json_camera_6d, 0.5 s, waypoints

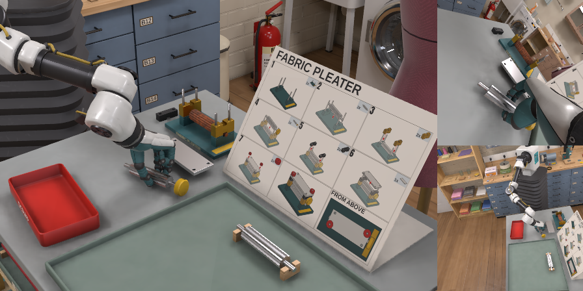R -138 68 1366, 12 88 45, 58 -43 69, 21, tips 16 29 124, 24 64 125, 6 65 125, -10 43 56, -22 42 51. Base. Camera 786, 0 -85 -52
{"arm": {"position": [-0.138, 0.068, 1.366], "rotation": [-0.805, -0.176, 0.566, 0.580, -0.432, 0.690], "gripper": 0.021, "thumb": [0.016, 0.029, 0.124], "index": [0.024, 0.064, 0.125], "middle": [0.006, 0.065, 0.125], "ring": [-0.010, 0.043, 0.056], "little": [-0.022, 0.042, 0.051]}, "base": [0.000, 0.000, 0.000]}

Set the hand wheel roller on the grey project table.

{"arm": {"position": [-0.138, 0.068, 1.366], "rotation": [-0.802, -0.178, 0.570, 0.584, -0.428, 0.689], "gripper": 0.044, "thumb": [0.015, 0.017, 0.124], "index": [0.024, 0.078, 0.125], "middle": [0.006, 0.075, 0.125], "ring": [-0.010, 0.041, 0.060], "little": [-0.022, 0.041, 0.054]}, "base": [0.000, 0.000, -0.001]}
